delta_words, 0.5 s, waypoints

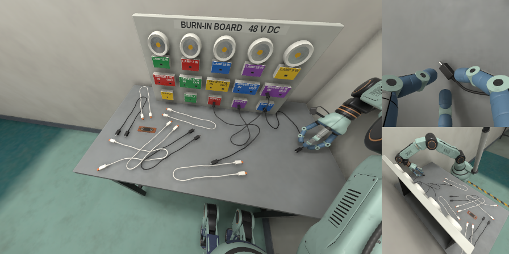R 496 480 266, -47 83 -32, 68 56 47, 27, tips 0 -21 146, 19 11 146, -18 11 147. Base. Head 10 54. Camera 1323, 0 80 59, 100 0 0

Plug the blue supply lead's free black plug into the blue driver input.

R left 15 down 19 near 10 tipnear 2 cw 1 tipleft 3 close 1t500500500i501500500m500500499
